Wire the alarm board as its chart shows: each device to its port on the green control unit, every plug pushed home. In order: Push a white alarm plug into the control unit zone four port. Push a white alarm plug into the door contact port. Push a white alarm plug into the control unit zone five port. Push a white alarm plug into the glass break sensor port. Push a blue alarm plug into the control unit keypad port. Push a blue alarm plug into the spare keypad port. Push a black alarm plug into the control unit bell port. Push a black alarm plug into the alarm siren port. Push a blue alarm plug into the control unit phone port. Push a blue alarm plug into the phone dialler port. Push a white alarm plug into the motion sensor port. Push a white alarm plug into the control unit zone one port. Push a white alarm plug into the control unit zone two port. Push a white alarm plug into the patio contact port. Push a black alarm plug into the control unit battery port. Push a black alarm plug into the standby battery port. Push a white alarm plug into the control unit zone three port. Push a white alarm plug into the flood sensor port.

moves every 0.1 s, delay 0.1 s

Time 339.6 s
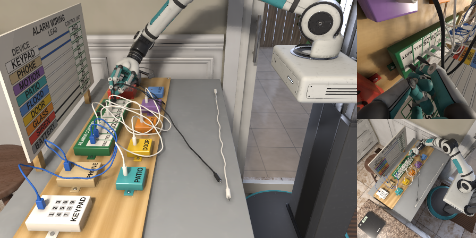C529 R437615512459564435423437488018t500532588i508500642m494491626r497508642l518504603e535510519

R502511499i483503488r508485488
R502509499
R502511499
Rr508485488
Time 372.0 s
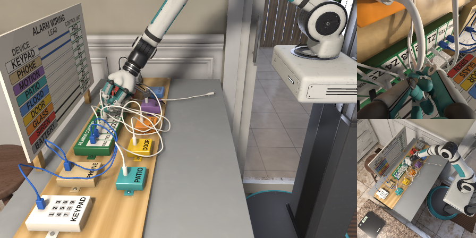C529 R436615475447573458422438490019t500532588i507503641m494491626r495507644l518504603e537493494

hold
hold
R500507499
R499503498
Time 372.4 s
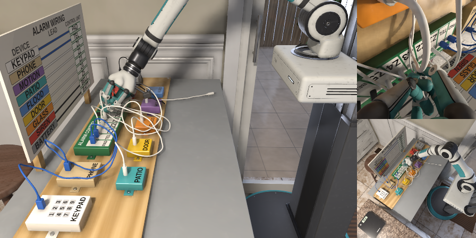C529 R436615475447573458422438490019t500532587i508504641m494491626r495509645l518504603e537494494

R499500498
R499498499
hold
Ri486503491r512491491
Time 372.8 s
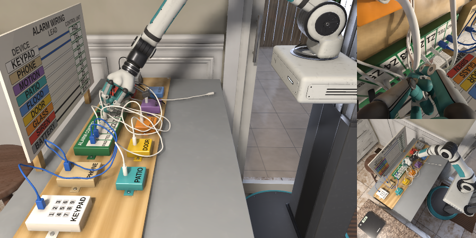C529 R436614475448574458422439490018t500532588i506500641m494491626r493505644l518504603e537493493

Rr512492491
hold
Ri487503490
R503504502
R504507503
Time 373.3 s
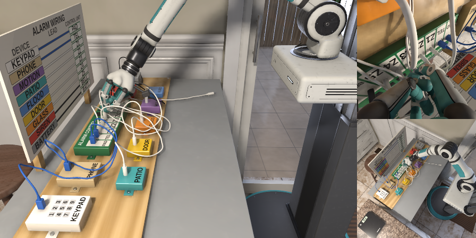C529 R436614475448574458422439490018t500532587i506500641m494491626r493504644l518504603e537493493

R504508501
R503508498
R501508497
R499508499
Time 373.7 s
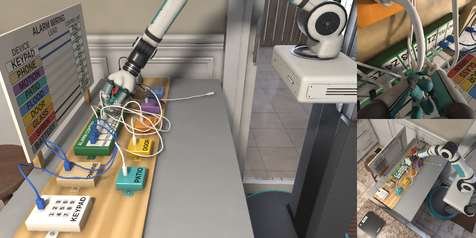C529 R436615475447574458422438490018t500532588i507502642m494491626r495507644l518504603e537493493

R498509501
R500508504
R502509503
R503510501
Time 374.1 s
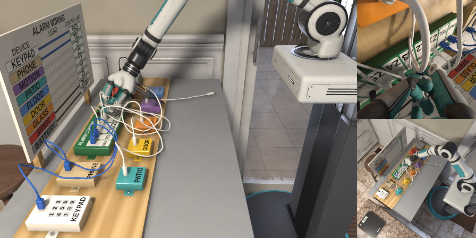C529 R436616475447574458422438490018t500532587i508503641m494491626r495507644l518504603e537494494

R503510500
R502511499
hold
R501509499
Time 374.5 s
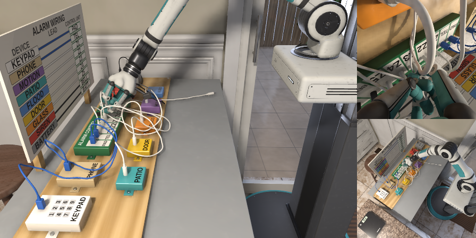C529 R436616475447573458422438490019t500532588i508504641m494491626r496508644l518504603e537494494

R500505499
R499500498
R499497498
R499495499
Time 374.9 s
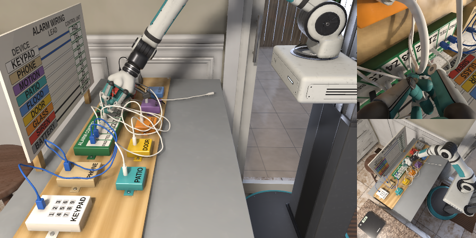C529 R436615475448574458422439490018t500532588i506500641m494490625r494505644l518504603e537493493

R500495500m494492486
Ri487504490
Ri487506490r512494492
hold
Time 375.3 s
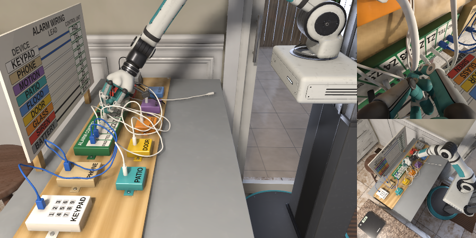C529 R436615474448574458421439490018t500532588i505498641m494490625r493503643l518504603e537493493

hold
Ri505498501r497505500
Ri508497501r495507501
Rr495507500
Ri510497503m493492486r495508502
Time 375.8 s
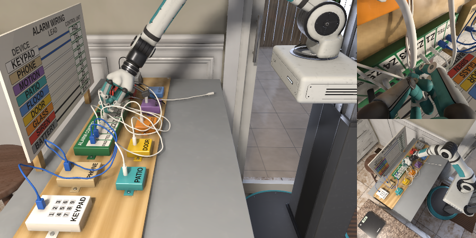C529 R436614474448574458421439490021t500532588i510496642m494490625r491507643l518504603e538493493

Ri504499504r500504503
Ri500501503r502501503
Rr503499502
Ri498501501
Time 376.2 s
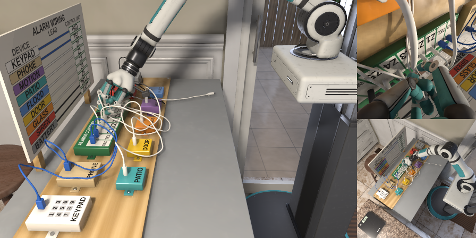C529 R436614474448574458421439490023t500532588i515495646m494490626r490512646l518504603e537493493

hold
hold
R510492507500501500500
R519482514500502499500
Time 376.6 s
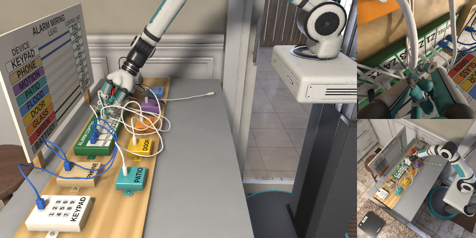C529 R436614475448574458421439490022t500532588i514496647m494490625r491511646l518504603e537493493

R526467520499502497500
R530456523498502496500
R531451524499501495500m494492486
R533453525500501493500
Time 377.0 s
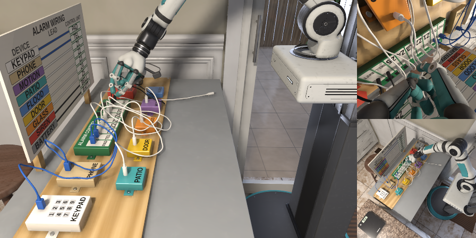C529 R447599484449576459419442494022t500532588i514496646m494490626r491511647l518504603e548481496

R537462528501502489500
R543471532503503486500
R546483535505504483500
R548493537506506481500
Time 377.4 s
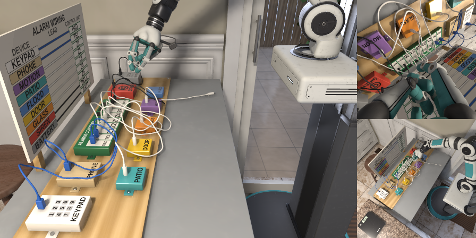C529 R467583498463586464409459496023t500532588i514496646m494490625r491511647l518504603e567467498

R549498537508507479500
R550499537511507478500
R549502537514508477500
R548507536516509477500
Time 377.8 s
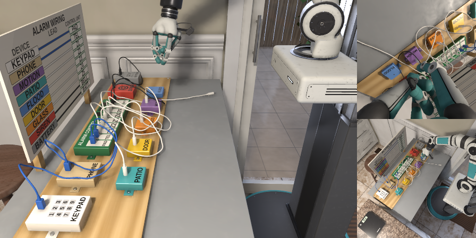C529 R486583513485596478401485502022t500532587i514496646m494490626r491511647l518504603e573464498

R545519533518508476500
R540531530518506474500
R534542526519504474500
R530548523520502475500
